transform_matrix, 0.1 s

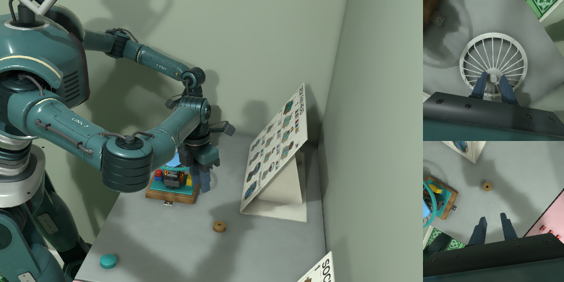R 443 -171 182, 15 8 -99, 50 -87 0, 31. L 467 314 63, 0 0 -100, -26 97 0, 29. Base. Camera 274 -1269 882, 15 87 -46, 99 -13 8
right matrix: 0.855 0.497 0.150 0.443 0.490 -0.868 0.083 -0.171 0.171 0.002 -0.985 0.182; gripper: 0.031
left matrix: -0.966 -0.258 -0.002 0.467 -0.258 0.966 0.000 0.314 0.002 0.001 -1.000 0.063; gripper: 0.029
base: 0.000 0.000 0.000

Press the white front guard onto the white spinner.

right matrix: 0.855 0.497 0.150 0.443 0.490 -0.868 0.084 -0.171 0.172 0.002 -0.985 0.182
left matrix: -0.967 -0.255 -0.001 0.467 -0.255 0.967 0.000 0.314 0.001 0.000 -1.000 0.059
